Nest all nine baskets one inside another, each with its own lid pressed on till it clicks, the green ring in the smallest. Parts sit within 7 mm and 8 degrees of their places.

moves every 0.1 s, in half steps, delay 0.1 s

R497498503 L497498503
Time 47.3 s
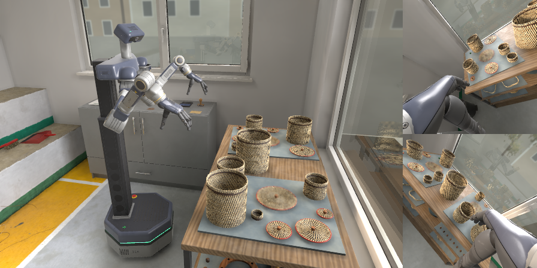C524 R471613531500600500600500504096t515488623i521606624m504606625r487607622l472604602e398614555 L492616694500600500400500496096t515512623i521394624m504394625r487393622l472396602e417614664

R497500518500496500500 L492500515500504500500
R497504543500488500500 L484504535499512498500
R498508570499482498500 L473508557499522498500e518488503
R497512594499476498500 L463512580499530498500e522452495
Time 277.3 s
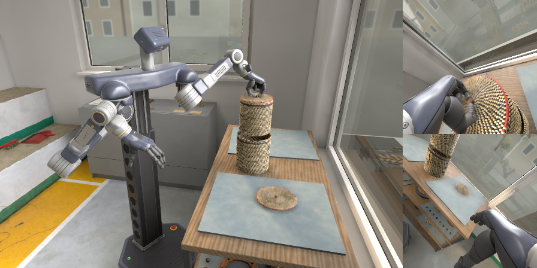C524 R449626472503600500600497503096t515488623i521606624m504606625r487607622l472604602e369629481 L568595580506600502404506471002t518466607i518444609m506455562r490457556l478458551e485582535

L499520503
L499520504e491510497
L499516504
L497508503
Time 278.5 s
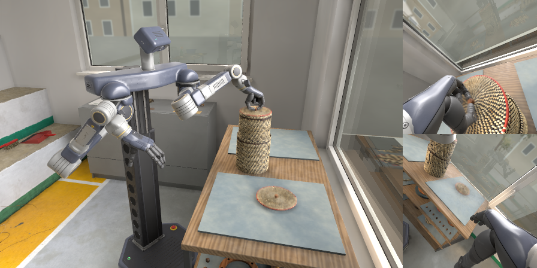C524 R449626472503600500600497503096t515488623i521606624m504606625r487607622l472604602e369629480 L568616580506600502404506471002t518466607i518444609m506455562r490457556l478458551e480593534

L499580503e484550503
L499580504e482550503
L497578505e485548507
L499564503e487540506
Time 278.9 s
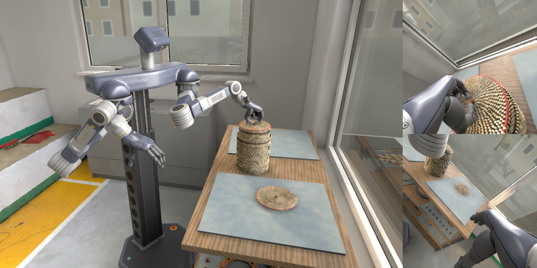C524 R449626472503600500600497503096t515488623i521606624m504606625r487607622l472604602e369629481 L568634580506600502404506471002t518466607i518444609m506455562r490457556l478458551e477604535

L499546503e489530505
L499530504e495520504
L499520504e496512501
L499516503e496508501
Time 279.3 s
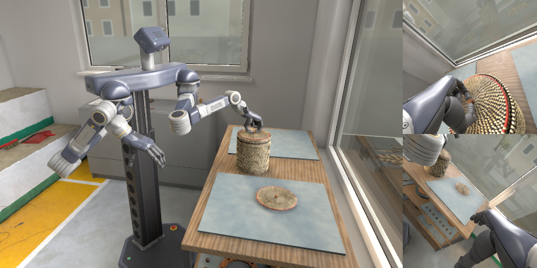C524 R449626472503600500600497503096t515488623i521606624m504606625r487607622l472604602e369629480 L568643581506600502404506471002t518466607i518444609m506455562r490457556l478458551e475610536

L499514503e494510502
L499508503e496508501
L499506503t502488493i502511493e498502501
Lt501496498i501504498
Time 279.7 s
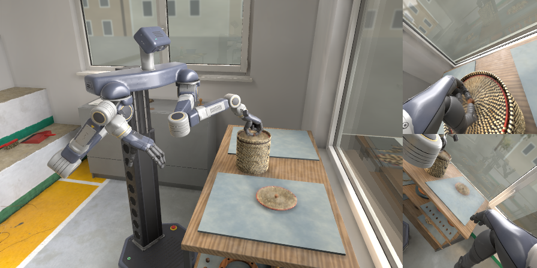C524 R449625472503600500600497503096t515488623i521606624m504606625r487607622l472604602e369629481 L568646581506600502404507471002t518466607i518443609m506455562r490457556l478458551e474611536

L499500503t500501500i500499500
Lt500503500i500498500
L499498503t500504500i500497500
L499496503t500505501i499496499
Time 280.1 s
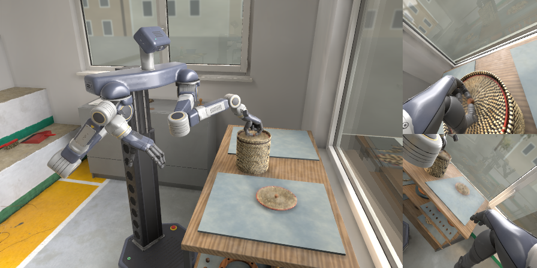C524 R449626472503600500600497503096t515488623i521606624m504606625r487607622l472604602e369629481 L568646580506600502404506471006t518469607i518441609m506455562r490457556l478458551e474611536

L499494503t500504500i499492499m500501505r500502504l501502502
L499486504t500501500i499494499m500502507l500501503
L499480504i500497499m500501508r500502507l501502506
L499476504m500500506r500500504l500501505
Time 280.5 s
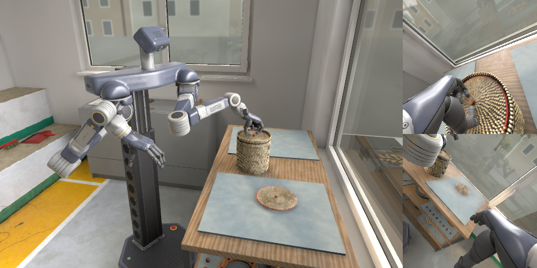C524 R449626472503600500600497503096t515488623i521606624m504606625r487607622l472604602e369629481 L568643580506600502404506471011t518472607i517434608m506457569r490459560l478460554e475610536

L501476502i500501500m500500505r500500502l500501502
L501482502r500500502l500500502
L501488502r500500502
hold
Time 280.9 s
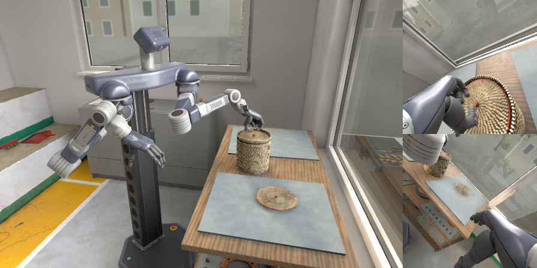C524 R449626472503600500600497503096t515488623i521606624m504606625r487607622l472604602e369629481 L568639580506600502404506471011t518471607i517435608m506457574r490459564l478460558e476608535

L499498504r500500502l500500502
hold
hold
L501516504t500496500i501504500r500501501
L501532504t500495500i501505500
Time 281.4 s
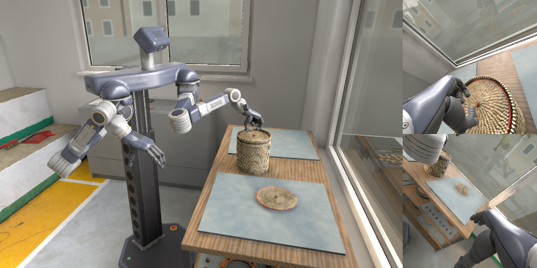C524 R449626472503600500600497503096t515488623i521606624m504606625r487607622l472604602e369629481 L568639580506600502404506471010t518471607i517435608m506457574r490459566l478461560e476608535

L501536504i501505500
L501530504i500505500e495514504
L499518504i500505500e496504501
Lt500503500i500505500
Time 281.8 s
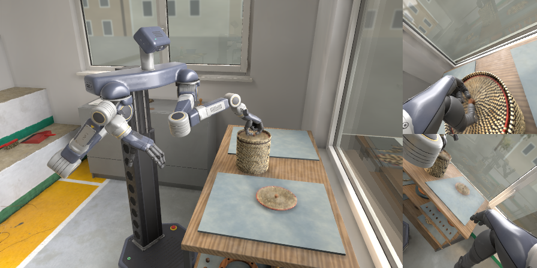C524 R449626472503600500600497503096t515488623i521606624m504606625r487607622l472604602e369629481 L568646581506600502404506471003t517467607i518441608m506457574r490460566l478461560e475611536

Lt500501499i500502499
Lt500497498i501504497m500500499r500500498l501500498
Lt501492496i502507495m500500497r500500497
Lt501491497l501500497
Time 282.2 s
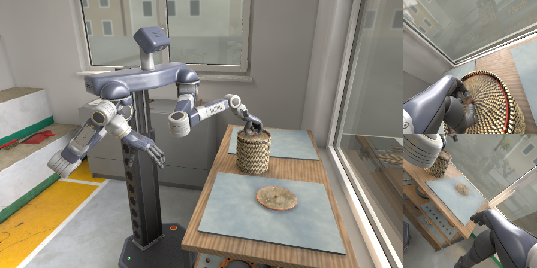C524 R449626472503600500600497503096t515488623i521606624m504606625r487607622l472604602e369629480 L568647581506600502404506471002t518467606i519443607m506457573r490460565l479461559e475611536

Lt501491497i502509496m500500497r500500497
Lm500500497r500500497l501500498
Lt500490495i501511494m500500497r500500497l500500498
L501498502t501486493i502514491m500500497r500500497l500500498
